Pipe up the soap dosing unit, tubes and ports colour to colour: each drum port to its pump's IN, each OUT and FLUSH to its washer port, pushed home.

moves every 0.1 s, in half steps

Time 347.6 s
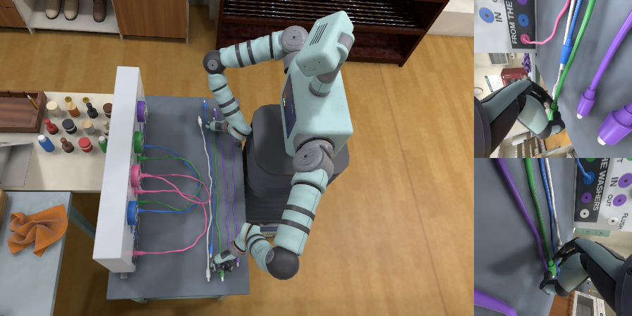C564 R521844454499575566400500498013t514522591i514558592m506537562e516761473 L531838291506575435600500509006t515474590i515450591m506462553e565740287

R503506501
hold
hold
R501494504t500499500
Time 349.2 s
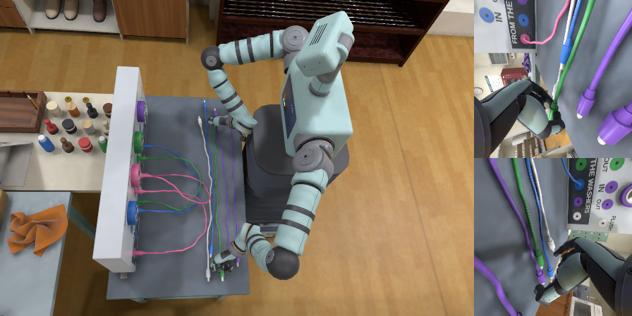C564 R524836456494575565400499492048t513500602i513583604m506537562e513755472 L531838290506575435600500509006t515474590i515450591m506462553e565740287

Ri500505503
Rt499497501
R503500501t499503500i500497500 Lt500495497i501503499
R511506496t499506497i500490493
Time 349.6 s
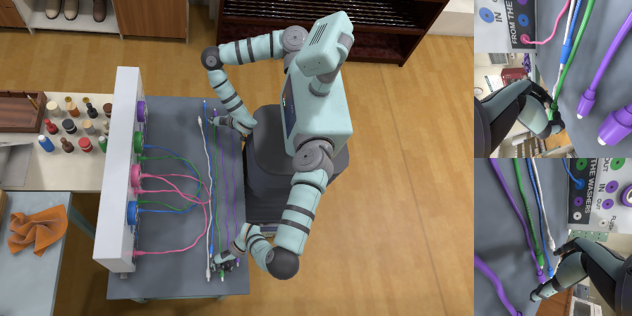C564 R524836456494575566400500492053t513495605i513584605m506537562e513755472 L531838290506575435600500509006t515474590i515450591m506462553e565740287

R519514495500498500500t500510491i500489489e503496456
R512524498t500511487i500490486e506506468
R501528502t500510488i501491491e510530511
R503522508t500511493i501489496e508530523
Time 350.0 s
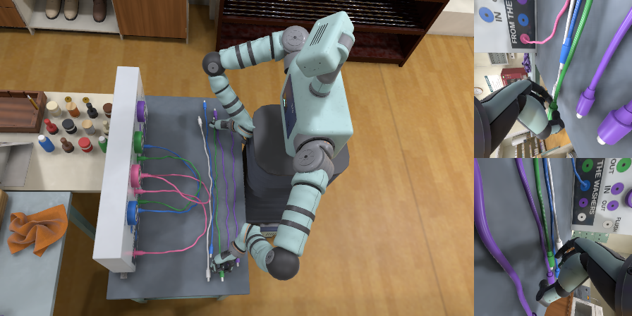C564 R526842456494575566400500491030t513510592i513567591m506537562e515758468 L531839290506576435600500509005t514473589i516450592m506462553e565740287

R508510510t500510497i501490499
R510506509t501506499i500502500
R511502507
R506502506
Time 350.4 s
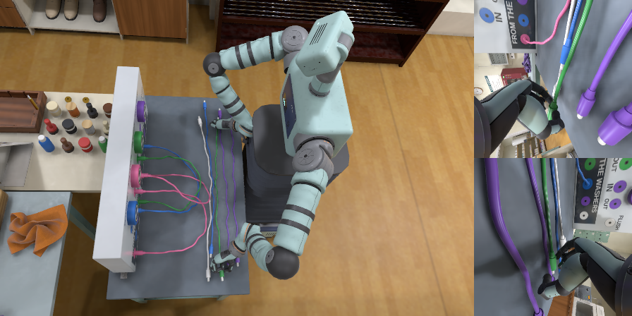C564 R527843457494575566400500491021t514517590i513565591m506537562e515760470 L531838291506575435600500509005t514473589i516450592m506462553e565740287

R500502506 Lt500497500i500505498
R495502504t500502500
R494500500t499500500i500498500
R493498498t500503499i501494499m500500498
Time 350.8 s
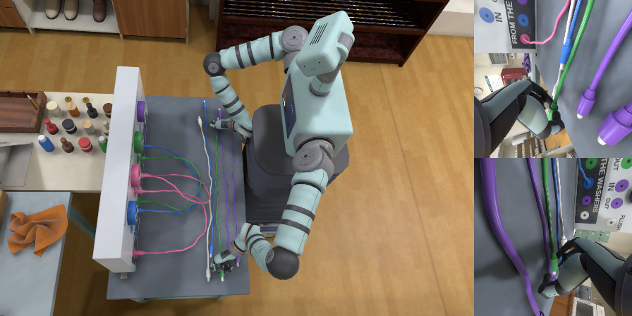C564 R526844457494575566400500491021t514518590i513566591m506537562e516760470 L531838291506575435600500509005t514474590i515450592m506462553e565740287

R493498498t500502500i500495500m499500500
R493500498i500495500 Lt501495498
R493500498i500496501m500500501
R493502498t500498500i500499500
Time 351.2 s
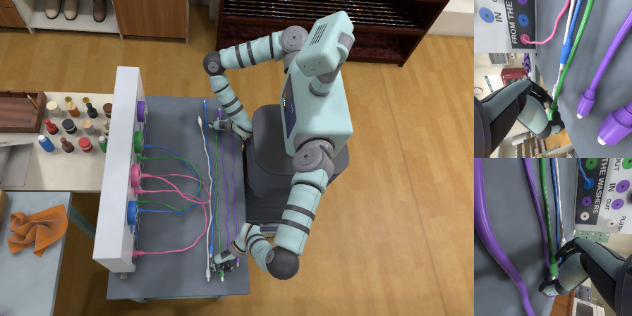C564 R524845456494575566400500491016t514520590i514560591m505537562e515760471 L531838290506576435600500509005t514474590i515450592m506462553e565740287

R495502498t500503499i501495499m500500498
R495500498t501500500i500499500m500500501
Rt501503499i501495499m500500499
Rt500500501i500500501m500500501
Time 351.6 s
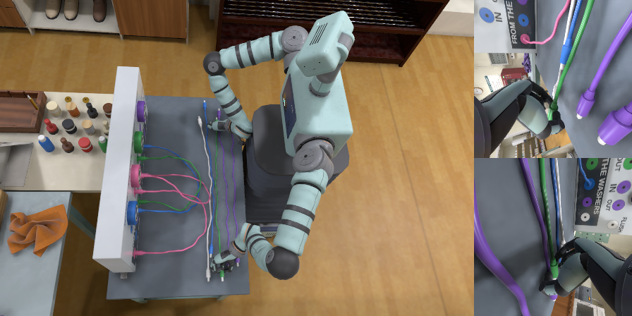C564 R523845456494575566400500491013t514521590i515557591m505537562e516761471 L531838290506575435600500509005t514474590i515450592m506462553e565740287

Rt500502500i500498500
Rt500499501i500502501
hold
Ri500500501
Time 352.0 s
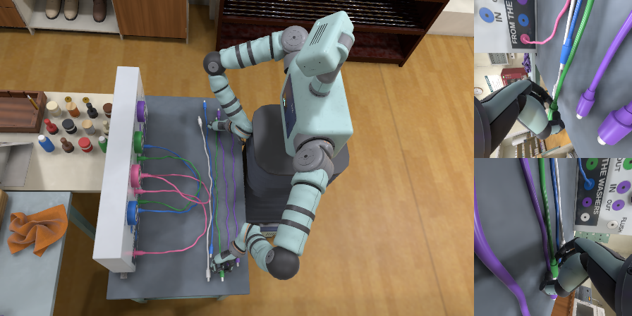C564 R523845456494575566400500491013t514521590i515557591m505537562e515761471 L531838290506575435600500509005t514474590i515450592m506462553e565740287

Rt501504500i500495500
R501500504
R501502504i501495500
Rt501503500i500500501
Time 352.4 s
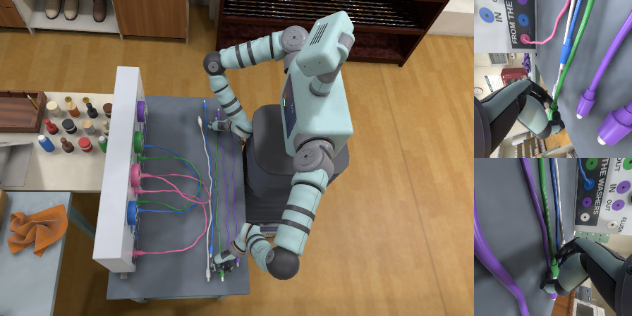C564 R523845456494575566400500491009t514524590i515554592m505537562e515761471 L531838290506576435600500509005t514474590i515450592m506462553e565740287

Ri500501500
Rt501503500
Rt501504500
hold
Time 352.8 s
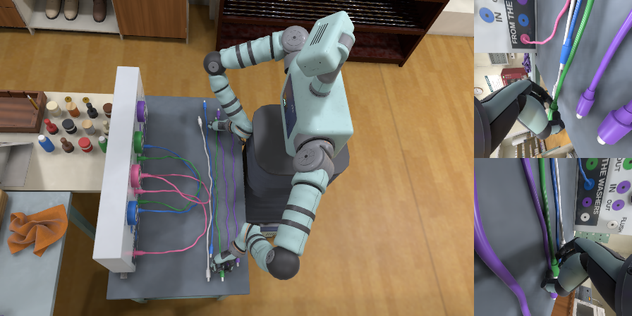C564 R523845456494575565400500491008t514525590i514555591m505537562e516761471 L531838290506576435600500509005t514474590i515450592m506462553e565740287

hold
hold
R501496502t501503500
R501488502
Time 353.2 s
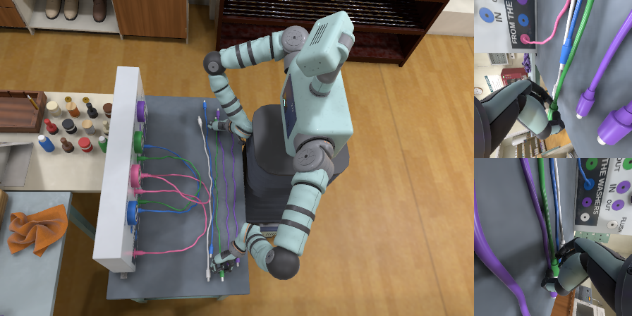C564 R523845456494575566400500491007t514526591i514556592m505537562e515760471 L531839291506575435600500509005t514474590i515450592m506462553e565740287

R500476500t501499500
R501462497t501502498i501495498m500500499
R504466499t501507496i502491496m500500497
Rt501510494i502489495
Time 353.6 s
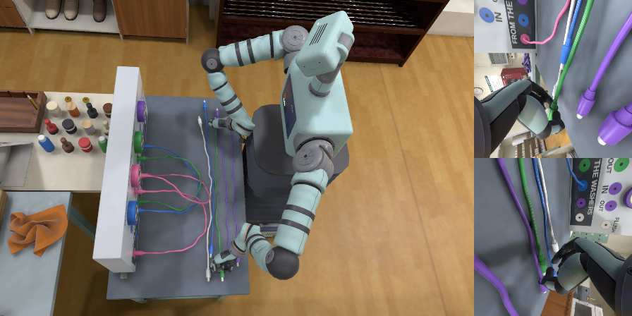C564 R523839455494575565400500491003t515529589i515552590m505537561e514755470 L531838290506575435600500509005t514474590i515450592m506462553e565740287

R503494501t499498501i499500502m500500501
Rt499497503i499499504
R501498502t499498503i499499503
Rt500502502i501496501
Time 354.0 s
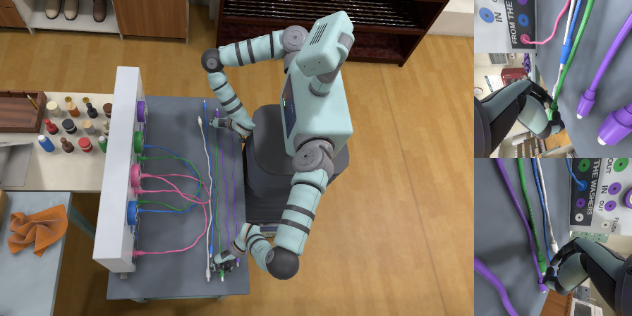C564 R523839455494575566400500491000t515530590i515547592m505536562e513755470 L531838291506575435600500509005t514474590i515450592m506462553e565740287

Rt500499501i500499500
R501510502t500493500i499509500
R501526502t499489501i498512500
R503528501
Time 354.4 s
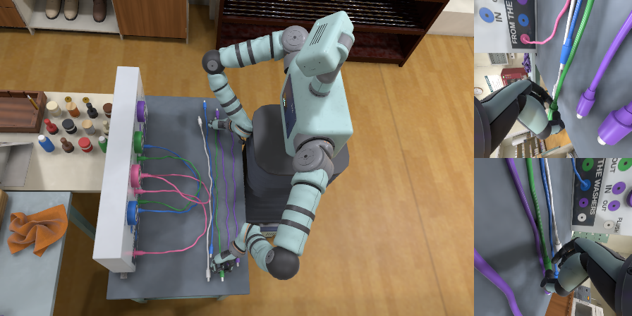C564 R523842455494575566400500491007t514525591i515553592m505536562e514757470 L531838290506576435600500509005t514474590i515450592m506462553e565740287

R503520501t500495500
R503510501
Rt500500499
hold
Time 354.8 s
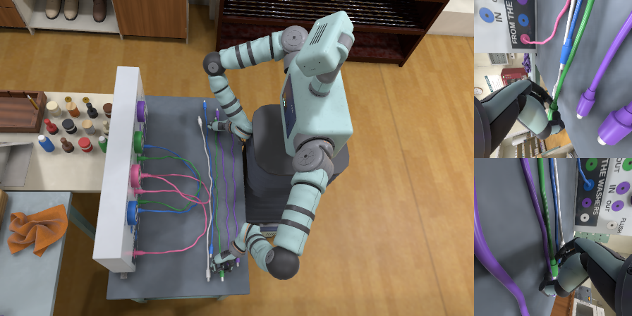C564 R523845455494575566400500491014t514521591i514558592m505536562e515760470 L531838290506575435600500509005t514474590i515450592m506462553e565740287

hold
R501490502
R501478502
R503478501
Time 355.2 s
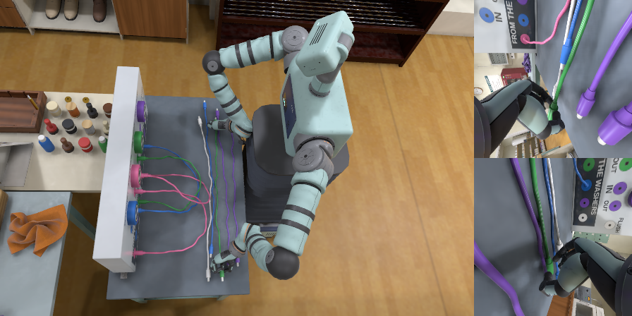C564 R523842455494575565400500491014t514521591i514558592m505536562e515758470 L531838290506575435600500509005t514474590i515450592m506462553e565740287

Lt501496499i501505497
hold
hold
R501482502500502500500t500499500i500501499e496492508
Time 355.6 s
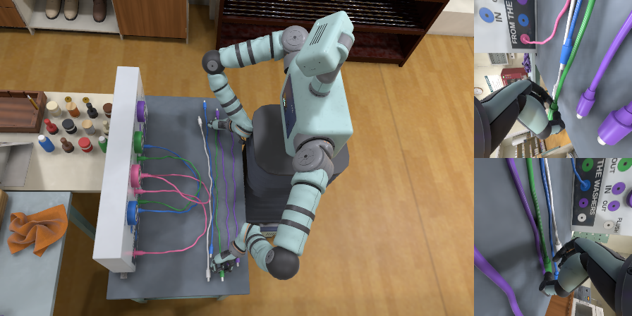C564 R523841455494575566400500491014t514521591i514558592m505536562e514757470 L531839290506575435600500509006t515474590i515450591m506462553e565740287

R503468503t499493500i499507499e493480505
R512472504500502500500t499488501i499512500e492472484
R520482508500504500500t499484507i499516508e495450432
R515490507t499485511i499517513e497454431
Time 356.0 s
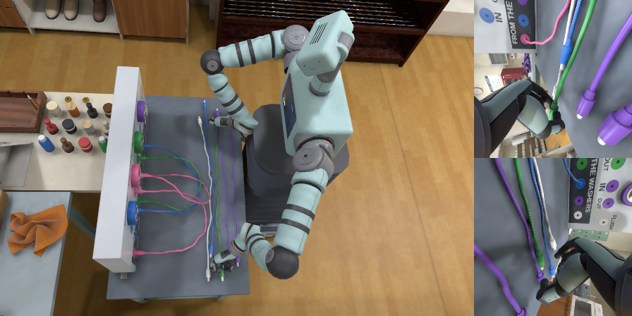C564 R525836456495576565400500493035t513507595i513573597m505536562e513750464 L531838291506575435600500509006t515474590i515450591m506462553e565740287

Rt500484511i500515511e500480470
Rt502488507
Rt500494503
hold
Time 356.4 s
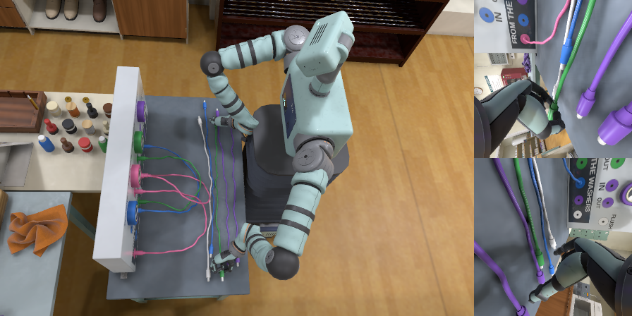C564 R526836456495575566400500493055t514493604i513585605m505536562e513748460 L531838291506575435600500509006t515474590i515450591m506462553e565740287

Rt499500500
R506500498t500504500i500496500e504490475
R514506493t500506497i500490493e526456389
R517512494t500510492i500488488e551448346
